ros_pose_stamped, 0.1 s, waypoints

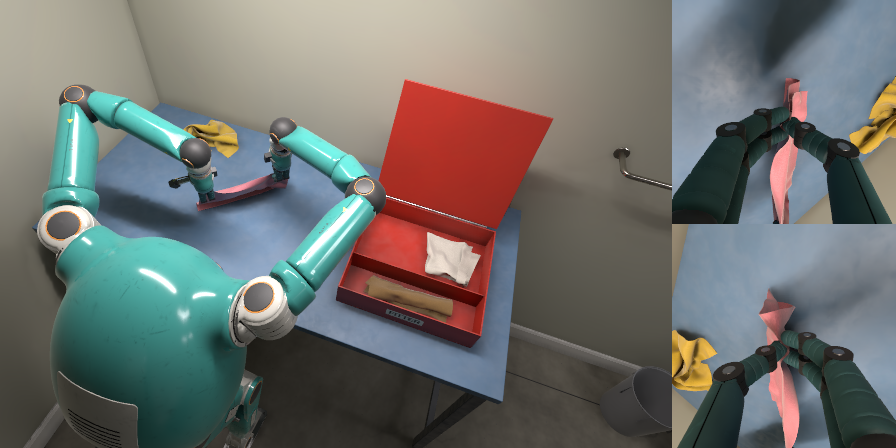R 563 -20 112, 22 22 -95, -67 -68 -31, 0, tips 0 -5 146, 12 5 147, -12 5 148. L 402 136 112, 22 21 -95, 67 68 31, 0, tips 0 8 146, 12 -3 147, -12 -3 147. Base. Camera -246 -440 1053, 59 16 -79, 35 -94 7
right_pose: {position: {x: 0.5630, y: -0.0195, z: 0.1116}, orientation: {x: -0.915, y: 0.373, z: -0.060, w: 0.144}}
right_gripper: {position: 0.0000}
right_thumb: {thumb_x: 0.0000, thumb_y: -0.0052, thumb_z: 0.1462}
right_index: {index_x: 0.0115, index_y: 0.0049, index_z: 0.1473}
right_middle: {middle_x: -0.0115, middle_y: 0.0054, middle_z: 0.1475}
left_pose: {position: {x: 0.4022, y: 0.1358, z: 0.1117}, orientation: {x: 0.376, y: 0.914, z: 0.143, w: 0.063}}
left_gripper: {position: 0.0000}
left_thumb: {thumb_x: 0.0000, thumb_y: 0.0077, thumb_z: 0.1455}
left_index: {index_x: 0.0115, index_y: -0.0028, index_z: 0.1465}
left_middle: {middle_x: -0.0115, middle_y: -0.0028, middle_z: 0.1470}
base: {forward: 0.0000, left: 0.0000, turn_left: 0.000}

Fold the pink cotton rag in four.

right_pose: {position: {x: 0.5436, y: -0.0391, z: 0.0902}, orientation: {x: -0.913, y: 0.373, z: -0.062, w: 0.151}}
right_gripper: {position: 0.0001}
right_thumb: {thumb_x: 0.0000, thumb_y: 0.0122, thumb_z: 0.1371}
right_index: {index_x: 0.0115, index_y: -0.0097, index_z: 0.1403}
right_middle: {middle_x: -0.0115, middle_y: -0.0086, middle_z: 0.1409}
left_pose: {position: {x: 0.3830, y: 0.1163, z: 0.0908}, orientation: {x: 0.375, y: 0.913, z: 0.150, w: 0.064}}
left_thumb: {thumb_x: 0.0000, thumb_y: -0.0079, thumb_z: 0.1379}
left_index: {index_x: 0.0115, index_y: 0.0088, index_z: 0.1413}
left_middle: {middle_x: -0.0115, middle_y: 0.0097, middle_z: 0.1407}
base: {forward: 0.0000, left: -0.0002, turn_left: 0.000}
